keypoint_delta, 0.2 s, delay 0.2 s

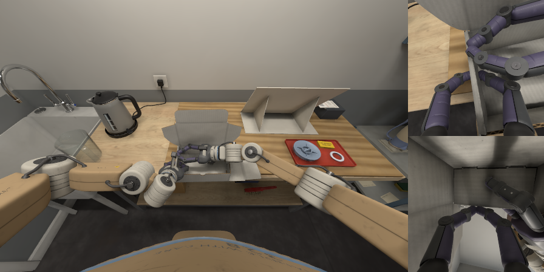R -107 497 342, -95 25 18, -18 1 -98, 0, tips 0 -6 146, 0 6 146. L -118 546 319, 3 66 75, 99 9 -12, 6, tips 0 11 143, 0 -11 143. Base. Head 0 48. Camera 594, 0 75 67, 100 0 0

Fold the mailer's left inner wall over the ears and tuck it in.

R501514499501505499500504499t500511495i500484492 L501503500494501500505503498t500495499i500511496 B500500500 E501499
